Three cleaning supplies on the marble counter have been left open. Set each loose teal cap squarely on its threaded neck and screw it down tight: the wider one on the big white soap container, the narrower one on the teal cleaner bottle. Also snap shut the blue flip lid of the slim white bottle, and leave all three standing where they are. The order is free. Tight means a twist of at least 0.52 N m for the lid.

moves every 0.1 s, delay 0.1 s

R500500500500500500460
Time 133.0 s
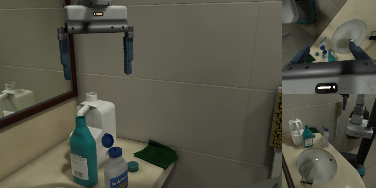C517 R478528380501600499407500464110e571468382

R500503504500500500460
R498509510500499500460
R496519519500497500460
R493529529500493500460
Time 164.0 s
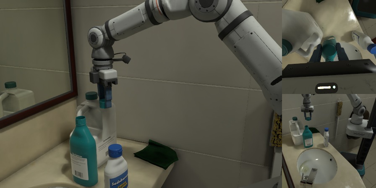C517 R464572465500600500570500429038e541490417

R469496469500453500500
R469500470500457500500
R474501476500471500500
R482501482499486500500
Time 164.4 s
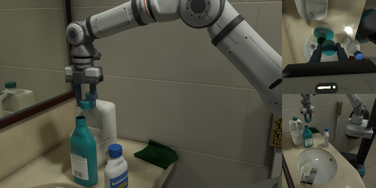C517 R451571452500600500599500488038e533495413

R491501490
R497500497500499500500
hold
hold
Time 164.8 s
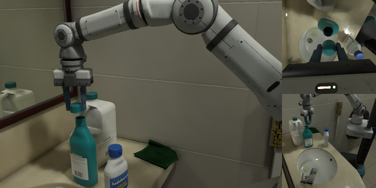C517 R447571448500600500600500495038e531496412

R501501505
R501503509
R501505514
R501507517
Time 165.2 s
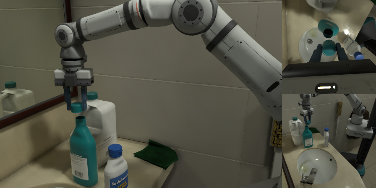C517 R447572451500600500600500495038e531498414

R501512514
R501516509500500501500
R500519505
R500519502
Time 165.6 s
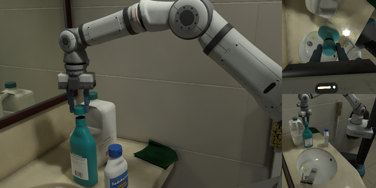C517 R448578456500600500600500495038e530500417

R500516500
R500511499
R500505499
hold
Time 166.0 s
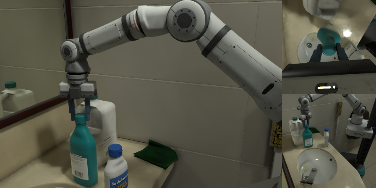C517 R448584456500600500600500495038e529501417

R500500500
hold
R500500500501502500500
R500502500501508500500
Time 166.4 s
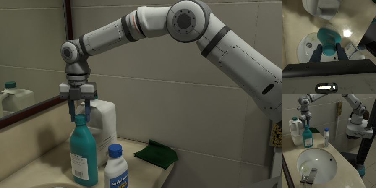C517 R448584456500600499600500495038e529501417

R500505500500516500500
R500508500500529500500
R500511500500541500500
R499514499500546500500
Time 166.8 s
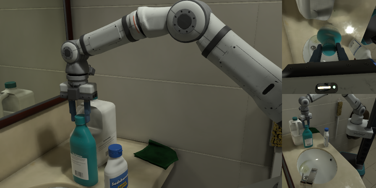C517 R448584456499600500593501463038e529501417

R499517499500547500500
R499519499500547500500
R499521499500547500500
R499523499500547500500
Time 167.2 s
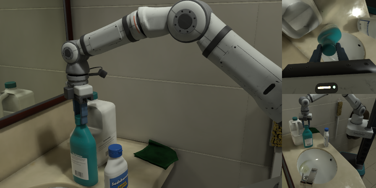C517 R448584456499600500547501412038e529502417

R499524499499546500500
R499524499499546500500
R499524499499547499500
R499524500499547499500
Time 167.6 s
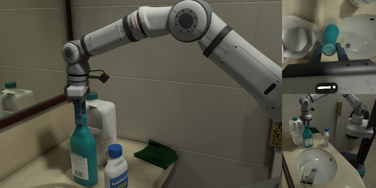C517 R448584456498600501480501402038e529501417

R499524500498547499500
R499525500498547499500
R499525500498547499500
R499525500498547499500
